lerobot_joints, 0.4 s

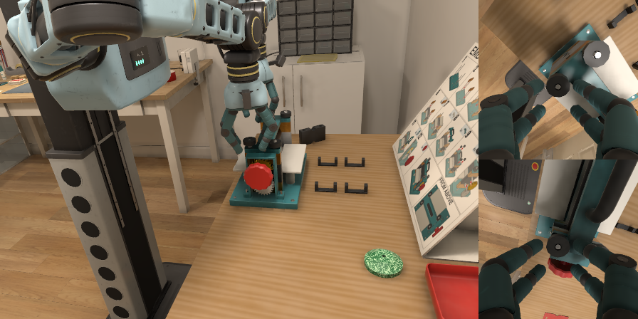R joints 111 39 -113 123 -82 73 -117, 371 -106 944, -1 0 -100, 96 29 0, 35, tips 19 -26 131, 19 26 131, -19 24 131, -19 -24 131. L joints 88 35 -91 123 -93 89 46, 354 67 944, 0 0 -100, 74 -67 0, 34, tips 18 25 131, 19 -25 131, -19 -24 131, -19 24 131. Torso joints 693. Base. Camera 546 -757 1257, -26 85 -46, 96 24 -10
{"right_j1.pos": 110.5, "right_j2.pos": 39.0, "right_j3.pos": -113.5, "right_j4.pos": 123.1, "right_j5.pos": -81.7, "right_j6.pos": 72.8, "right_j7.pos": -117.3, "right_grip.pos": 31, "right_thumb_x.pos": 18.5, "right_thumb_y.pos": -25.7, "right_thumb_z.pos": 131.1, "right_index_x.pos": 18.6, "right_index_y.pos": 25.6, "right_index_z.pos": 131.2, "right_middle_x.pos": -18.6, "right_middle_y.pos": 24.0, "right_middle_z.pos": 130.6, "right_ring_x.pos": -18.6, "right_ring_y.pos": -24.4, "right_ring_z.pos": 131.0, "left_j1.pos": 88.1, "left_j2.pos": 34.9, "left_j3.pos": -91.3, "left_j4.pos": 122.6, "left_j5.pos": -92.5, "left_j6.pos": 88.9, "left_j7.pos": 45.8, "left_grip.pos": 30, "left_thumb_x.pos": 18.4, "left_thumb_y.pos": 25.0, "left_thumb_z.pos": 131.0, "left_index_x.pos": 18.6, "left_index_y.pos": -25.0, "left_index_z.pos": 131.2, "left_middle_x.pos": -18.6, "left_middle_y.pos": -24.1, "left_middle_z.pos": 130.7, "left_ring_x.pos": -18.6, "left_ring_y.pos": 24.1, "left_ring_z.pos": 130.8, "t1.pos": 692.8, "forward.pos": 0.0, "left.pos": 0.0, "turn_left.pos": 0.0}

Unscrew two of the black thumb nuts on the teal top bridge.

{"right_j1.pos": 114.1, "right_j2.pos": 38.3, "right_j3.pos": -116.2, "right_j4.pos": 126.8, "right_j5.pos": -80.8, "right_j6.pos": 70.1, "right_j7.pos": -56.2, "right_grip.pos": 31, "right_thumb_x.pos": 18.5, "right_thumb_y.pos": -25.5, "right_thumb_z.pos": 131.0, "right_index_x.pos": 18.6, "right_index_y.pos": 25.5, "right_index_z.pos": 131.2, "right_middle_x.pos": -18.6, "right_middle_y.pos": 24.4, "right_middle_z.pos": 130.7, "right_ring_x.pos": -18.6, "right_ring_y.pos": -24.9, "right_ring_z.pos": 131.1, "left_j1.pos": 88.5, "left_j2.pos": 39.1, "left_j3.pos": -91.6, "left_j4.pos": 126.0, "left_j5.pos": -92.5, "left_j6.pos": 88.4, "left_j7.pos": -12.9, "left_grip.pos": 30, "left_thumb_x.pos": 18.4, "left_thumb_y.pos": 24.5, "left_thumb_z.pos": 131.0, "left_index_x.pos": 18.6, "left_index_y.pos": -24.7, "left_index_z.pos": 131.2, "left_middle_x.pos": -18.6, "left_middle_y.pos": -25.2, "left_middle_z.pos": 130.6, "left_ring_x.pos": -18.6, "left_ring_y.pos": 25.3, "left_ring_z.pos": 130.8, "t1.pos": 692.1, "forward.pos": 0.0, "left.pos": -0.2, "turn_left.pos": 0.0}
